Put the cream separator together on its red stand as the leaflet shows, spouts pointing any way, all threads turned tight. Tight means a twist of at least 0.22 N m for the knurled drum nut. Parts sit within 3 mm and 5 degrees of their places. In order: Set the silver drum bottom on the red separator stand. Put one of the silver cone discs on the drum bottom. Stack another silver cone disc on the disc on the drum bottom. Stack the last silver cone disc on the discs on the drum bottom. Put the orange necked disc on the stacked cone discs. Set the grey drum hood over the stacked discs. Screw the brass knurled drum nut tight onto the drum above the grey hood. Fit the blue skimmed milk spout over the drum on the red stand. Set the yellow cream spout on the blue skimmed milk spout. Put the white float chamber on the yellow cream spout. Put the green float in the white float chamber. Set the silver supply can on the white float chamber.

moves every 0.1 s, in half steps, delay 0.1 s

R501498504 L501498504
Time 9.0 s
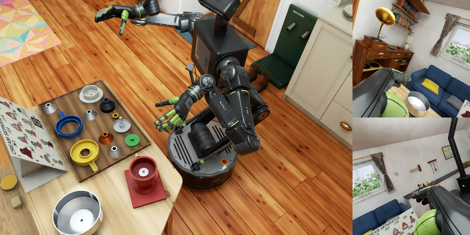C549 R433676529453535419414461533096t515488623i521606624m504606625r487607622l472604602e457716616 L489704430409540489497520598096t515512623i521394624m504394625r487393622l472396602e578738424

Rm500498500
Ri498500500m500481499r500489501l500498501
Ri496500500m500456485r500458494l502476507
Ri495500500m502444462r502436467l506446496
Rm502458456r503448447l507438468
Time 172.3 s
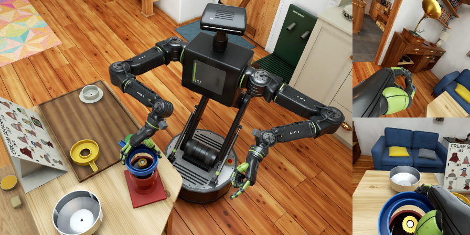C549 R473747406511588454402500478096t517476617i521617617m504617619r488614618l472609599e446711494 L552734377412542479477501597000t532422594i529390621m506460564r490463559l478462554e659717439

R500542504500500500500
R499528503
R499516503
R501514502
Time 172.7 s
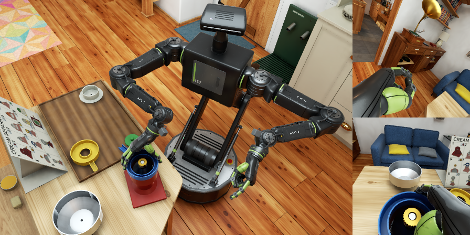C549 R473756406511588454402500478096t516476617i521617617m504617619r488613619l472609599e445717494 L552734377412542479477501597000t532422594i529390621m506460564r490463559l478462554e659718439

R499510503t495514505
R499508503
R499506503
hold
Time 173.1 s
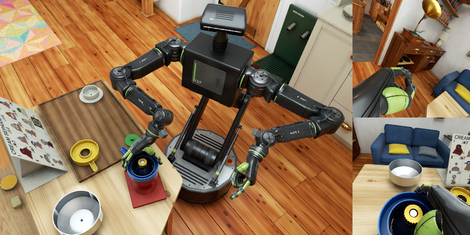C549 R473759406511588454402500478096t516475617i521617617m504616619r488613619l472609599e446719494 L552734377412542479477501597000t532422594i529390621m506460564r490463559l478462554e659718439

hold
Rt501511504i499489504m501494501r501492503
Rt498503502i500496502m500498501r500497501
Rt499499499i500501499m500501499r500501499l500501499
R499498503t499497498i500503498m500503498r500503498l500503497
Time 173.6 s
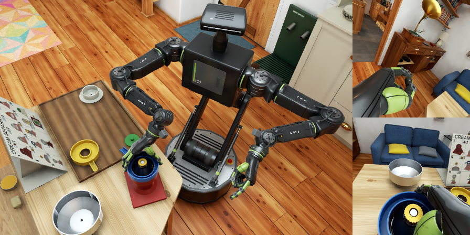C549 R473759406510588454402500478096t518475617i521617617m504617619r488614619l472609599e446719494 L552734377412542479477501597000t532422594i529390621m506460564r490463559l478462554e659718439

Rt500496497i500505496m500505496r500504497l500505496
Rt497493493i500509492m500508493r500514489l499513488
Rt498494493i500506495m500507494r500511491
Rt498497495l499507493
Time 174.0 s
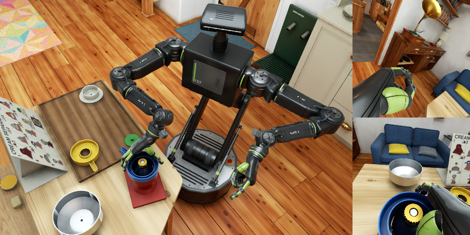C549 R473759406510588454402500478096t515467611i521625611m504624614r488623612l472617592e446719494 L552734377412542479477501597000t532422594i529390621m506460564r490463559l478462554e659718439

R499496503t500501500l499504496
R499484503
R500470504l499502498
R501456504e503470497
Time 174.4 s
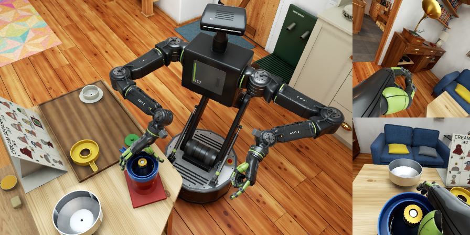C549 R473758406511588454402500478096t515467609i521626610m504627611r488627608l470622587e446718494 L552734377412542479477501597000t532422594i529390621m506460564r490463559l478462554e659718439

R501446502
R499448503
R499458503
R499472503
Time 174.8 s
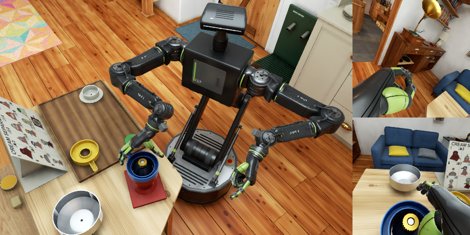C549 R473748406511588454402500478096t515467610i521626610m504627611r488627608l470623587e446712494 L552734377412542479477501597000t532422594i529390621m506460564r490463559l478462554e659717439

hold
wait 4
R500498504
hold
hold
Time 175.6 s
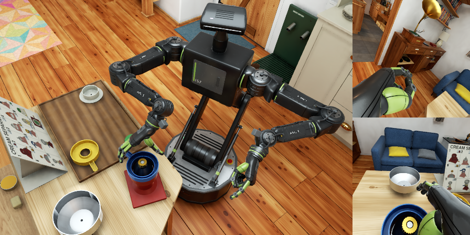C549 R473744406511588454402500478096t515467610i521626610m504627611r488627608l470623587e446711494 L552734377412542479477501597000t532422594i529390621m506460564r490463559l478462554e659717439

hold
R476498516500502500500
R450498530500504500500
R425498544500506500500e457502555
R413500551497508499500e454504565
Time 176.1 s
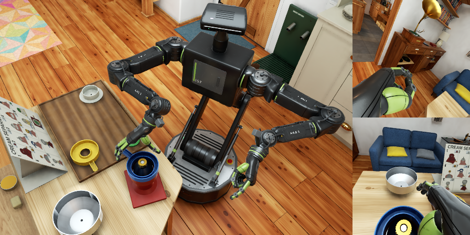C549 R466745410509588454402500480096t515467610i521626610m504627611r488627608l470622587e440711501 L552734377412542479477501597000t532422594i529390621m506460564r490463559l478462554e659717439

R405504554497510499500e456504570
R403510555498512501500e460508573
R405516554500512500500e467510571
R407524553500512500500 Le500500500
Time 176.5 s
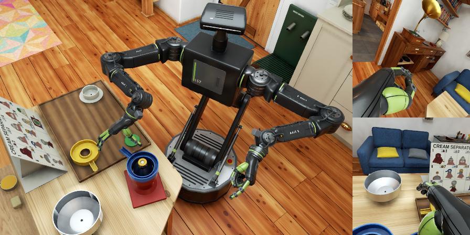C549 R448746420506588452401500487096t515467610i521626610m504627611r488627608l470623587e433713513 L551734377412542479477501597000t532422594i529390621m506460564r490463559l478462554e659717439

R409536552498512501500
R412540549498510501500
R414554550500508500500
R417554547498508501500
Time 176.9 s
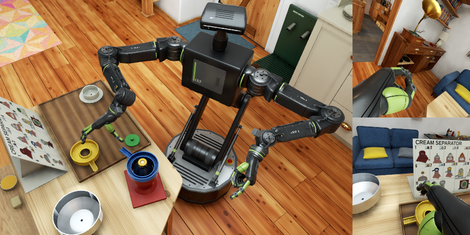C549 R428754431502587451400500495096t515467610i521626610m504627611r488627608l470622587e427716528 L552734377412542479477501597000t532422594i529390621m506460564r490463559l478462554e659717439

R419560546497508499500
R424564542497508499500
R432570539498508501500
R442574533500506500500e500520528
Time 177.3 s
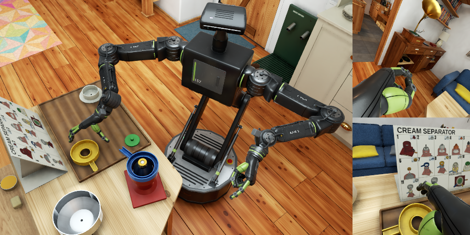C549 R410767440500587450400501501096t515467610i521626610m504627611r488627608l470623587e426722540 L551734377412542479477501597000t532422594i529390621m506460564r490463559l478462554e659717439

R462568523500504500500e501514513
R481554512
R493530505
hold
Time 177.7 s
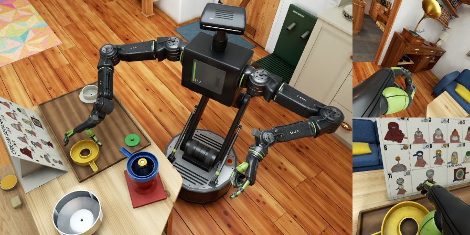C549 R401782445499587450400500503096t515467610i521626610m504627611r488627608l470623587e426726544 L551734377412542479477501597000t532422594i529390621m506460564r490463559l478462554e659717439

hold
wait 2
R503498501
hold
R502496499
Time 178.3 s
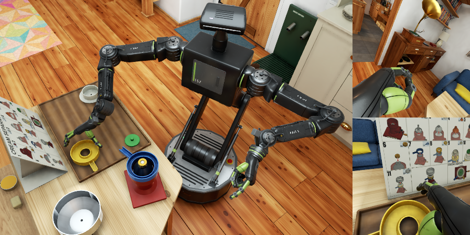C549 R401783445498587450400500504096t515467610i521626610m504627611r488627608l470623587e426727544 L551734377412542479477501597000t532422594i529390621m506460564r490463559l478462554e659717439

hold
hold
hold
R500514500
R497530499
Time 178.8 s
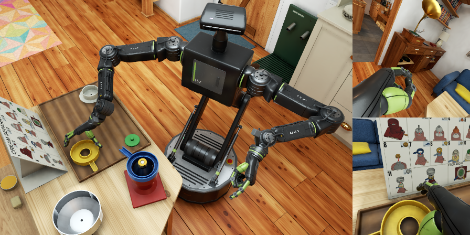C549 R401783445498587450400500504096t515467610i521626610m504627611r488627608l470623587e426727543 L551734377412542479477501597000t532422594i529390621m506460564r490463559l478462554e659717439

R497536499
R500534500t500503503i500495504m500495504r500495504l502495505
R501526502t500505504
R501518502i500495504m500495504r500495504
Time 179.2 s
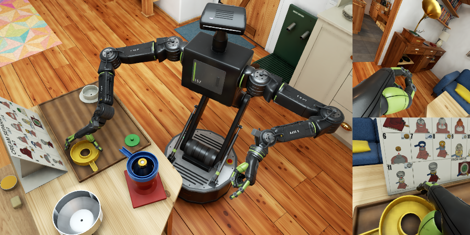C549 R400790444499587450400500504096t515468610i521626611m504626612r488626608l470622588e426730542 L551734377412542479477501597000t532422594i529390621m506460564r490463559l478462554e659717439

R501508502i500495504m500496504r500495504l500497503
Rt500497498i500495504m500496504r500495504l500497503
Ri500495504m500495504r500495504l500497503
Ri500499500m500494504r500494504l500496503
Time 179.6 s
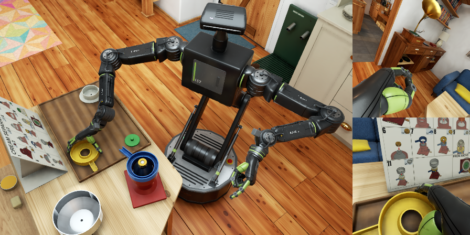C549 R401793444499587450400501504096t516470612i521619616m504620618r488619614l472616593e427731541 L552734377412542478477501597000t532422594i529390621m506460564r490463559l478462554e659717439

Ri500500499m500494503r500494504l500496504
Rt500501500i500499500m500499500r500494503l500495504
Rt500509506i499493504m500497500l500495504
Rt500518510i499487506m500495501r500496501
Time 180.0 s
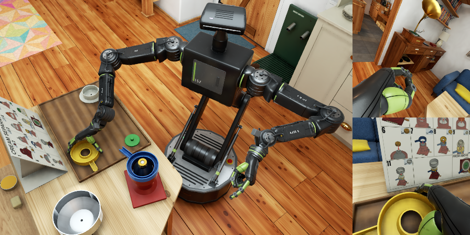C549 R400793445498587450400500504096t516467610i522618616m504616621r488613619l472611597e427731541 L551734377412542479477501597000t532422594i529390621m506460564r490463559l478462554e659717439

Rt500524511i499484506m500491502r500495501
Rt499519508i499483506m500490502r500493502
Rt498516506i499482506m501488502
R500496500t497515505
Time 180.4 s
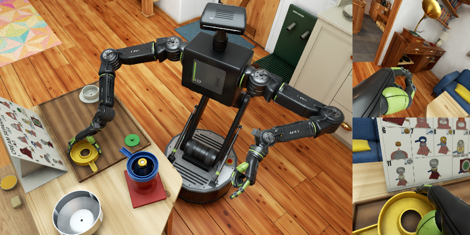C549 R401793445498587450400500503096t517475617i521617617m503616620r487614618l472608600e427731541 L551734377412542479477501597000t532422594i529390621m506460564r490463559l478462554e659717439

R500490500t496515505r501493502
R500474500
R501456502t495513504
R504434500e495470504
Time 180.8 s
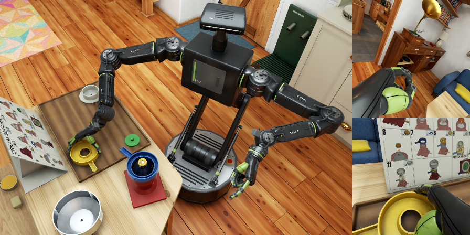C549 R400791444499587450400500503096t517476617i521617618m503616620r487614618l472608600e427730542 L551734377412542479477501597000t532422594i529390621m506460564r490463559l478462554e659717439

R509416496
R524408491501498502500t494512504r501492503
R538410483500494500500
R552414473500492500500t494511503i499481506
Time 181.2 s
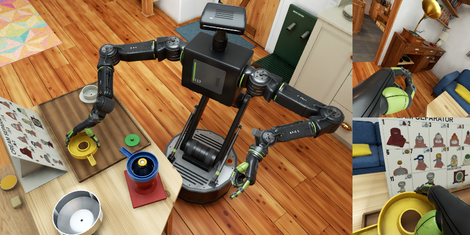C549 R403775443498587450400500503096t517476617i521617618m503616620r487614618l472608600e426724543 L551734377412542479477501597000t532422594i529390621m506460564r490463559l478462554e659717439

R561422468500492500500
R567426463500492500500t494510503m502487503r502490503e503474458
R570430464500492500500e504468455
R574436463500490500500e507474452
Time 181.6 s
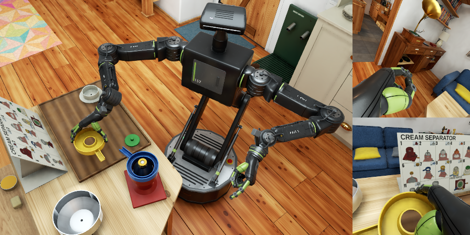C549 R417756435501587450400500497096t516476617i522617617m504616620r488614618l472608600e426717534 L551734377412542479477501597000t532422594i529390621m506460564r490463559l478462554e659717439

R577442461500490500500t494508503r501490503e513476444
R578452459500490500500e514478443
R582464457500490500500e519480439
R587474453500490500500e522488436
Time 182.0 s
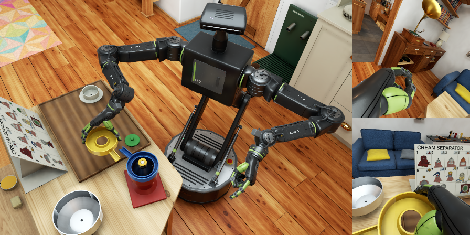C549 R432745427505587450400500490096t515474616i522616618m504616620r488613618l472608600e428713525 L551734377412542479477501597000t532422594i529390621m506460564r490463559l478462554e659717439

R590482455500490500500t496510503e530490428
R589488453498490501500e532492432
R590494455500492500500e536494432
R588494455499494498500e544492430
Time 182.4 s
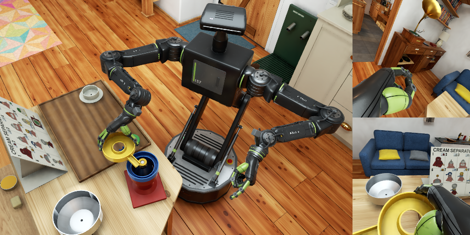C549 R452742417508587451401499483096t515475617i522616618m504616620r488613618l472608600e434711510 L552734377412542479477501597000t532422594i529390621m506460564r490463559l478462554e659717439

R583500459500494500500e544498436
R566498466498494501500t496509503i498481507m501486503r501489503e538500449
R548498475e531500462
R525500488e515498483
